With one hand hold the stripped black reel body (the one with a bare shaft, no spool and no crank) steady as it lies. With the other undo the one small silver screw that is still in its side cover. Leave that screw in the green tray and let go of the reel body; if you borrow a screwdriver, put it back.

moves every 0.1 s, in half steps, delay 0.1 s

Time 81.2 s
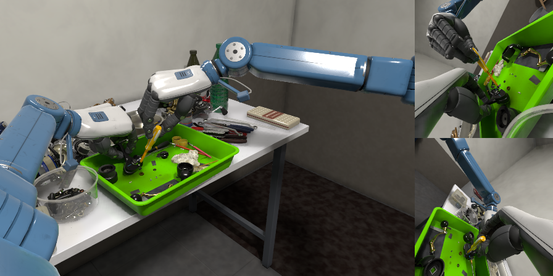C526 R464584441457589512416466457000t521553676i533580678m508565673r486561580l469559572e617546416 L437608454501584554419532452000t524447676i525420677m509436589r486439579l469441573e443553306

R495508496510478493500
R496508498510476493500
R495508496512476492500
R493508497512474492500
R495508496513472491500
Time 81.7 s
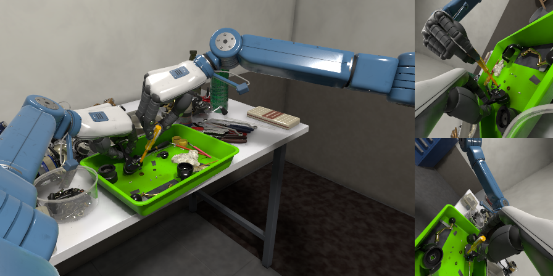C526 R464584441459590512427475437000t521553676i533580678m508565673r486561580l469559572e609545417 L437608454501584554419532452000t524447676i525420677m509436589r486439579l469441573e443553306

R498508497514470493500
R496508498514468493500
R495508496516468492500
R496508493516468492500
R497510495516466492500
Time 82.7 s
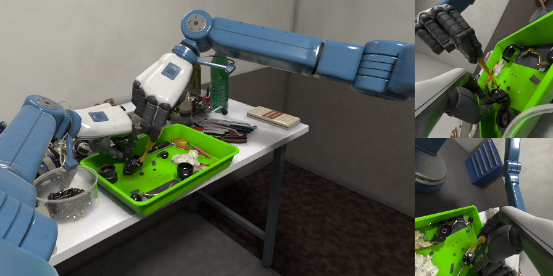C526 R463584440461591515469502405000t521553676i533580678m508565673r486561580l469559572e592540418 L437608454501584554419532452000t524447676i525420677m509436589r486439579l469441573e443553306

R498508497
hold
R500508500500500500500
hold
R499508498
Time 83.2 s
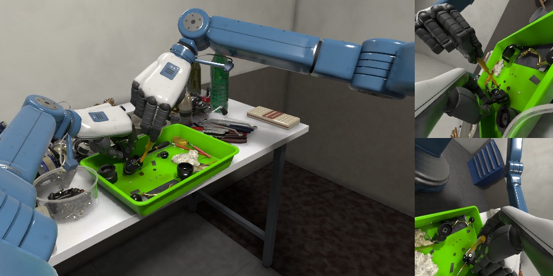C526 R464584440462591515470503405000t521553676i533580678m508565673r486561580l469559572e590539418 L437608454501584554419532452000t524447676i525420677m509436589r486439579l469441573e443553306

hold
hold
hold
hold
R497508499503492498500
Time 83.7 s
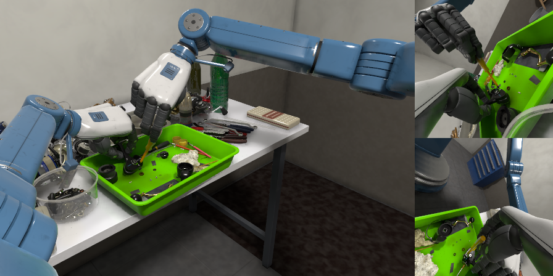C526 R464584440462591515470503405000t521553676i533580678m508565673r486561580l469559572e591539418 L437608454501584554419532452000t524447676i525420677m509436589r486439579l469441573e443553306

R496508498508484494500
R492506496513476491500
R491506494517470489500
R493506493518468488500
R496508493519468489500
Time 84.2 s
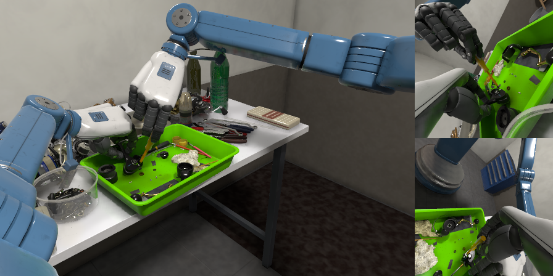C526 R463584439464592517489514402000t521553676i533580678m508565673r486561580l469559572e584536417 L437608454501584554419532452000t524447676i525420677m509436589r486439579l469441573e443553306

R497508495519468489500
R497508495519468489500
R496508493519468489500
R497510492519468489500
R497510492519468489500
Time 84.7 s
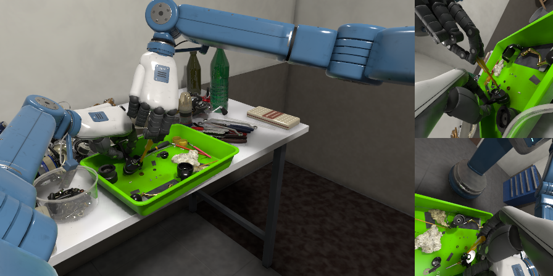C526 R463585438466591524523533408000t521553676i533580678m508565673r486561580l469559572e575531417 L437608454501584554419532452000t524447676i525420677m509436589r486439579l469441573e443553306

R498508494519468489500
R498508494519468489500
R499508496518466490500
R498508497518466490500
R499508498518468490500
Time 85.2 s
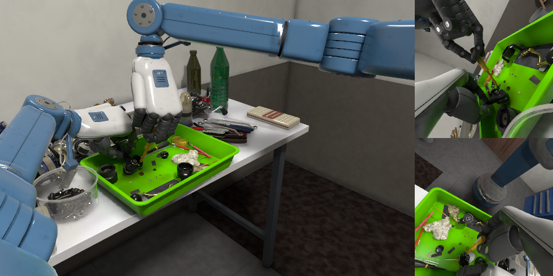C526 R463585437465589528552544427000t521553676i533580678m508565673r486561580l469559572e570527416 L437608454501584554419532452000t524447676i525420677m509436589r486439579l469441573e443553306

R498508497518468488500
R498508497518468488500
R499508496518468490500
R499508496518468490500
R499506496519468489500
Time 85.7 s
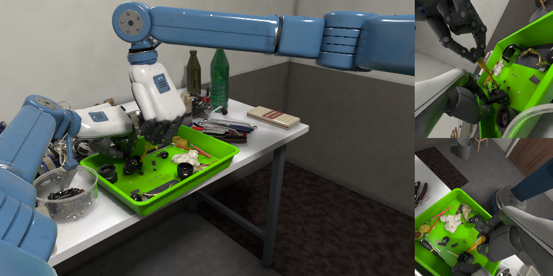C526 R464585437464588532572548450000t521553676i533580678m508565673r486561580l469559572e568525416 L437608454501584554419532452000t524447676i525420677m509436589r486439579l469441573e443553306

R498506497519466489500
R499508498518466490500
R501508497516470492500
R499506498510480493500
R496506498505492497500
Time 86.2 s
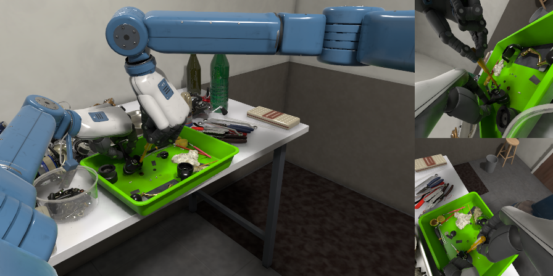C526 R464586437461585535587547482000t521553676i533580678m508565673r486561580l469559572e568522416 L437608454501584554419532452000t524447676i525420677m509436589r486439579l469441573e443553306

hold
hold
hold
hold
R499500498e489492498
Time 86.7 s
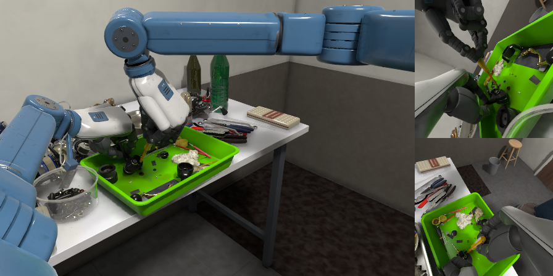C526 R464586436462585535587546483000t521553676i533580678m508565673r486561580l469559572e568521416 L437608454501584554419532452000t524447676i525420677m509436589r486439579l469441573e443553306

R502494496e493480500
R504490495e496480501
R505486494e496480501
R504488495
R503494498 L503508493
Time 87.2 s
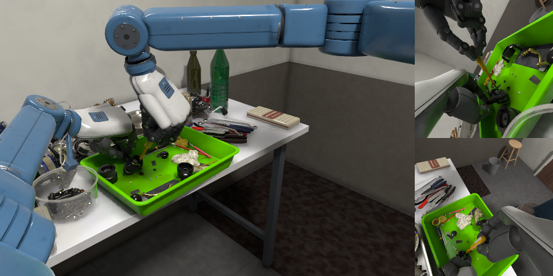C526 R465584436461585535587546483000t521552677i533580678m508565673r486561580l469559572e569517416 L437608454501584554419532452000t524447676i525420677m509436589r486439579l469441573e443553306

hold
hold
hold
hold
hold
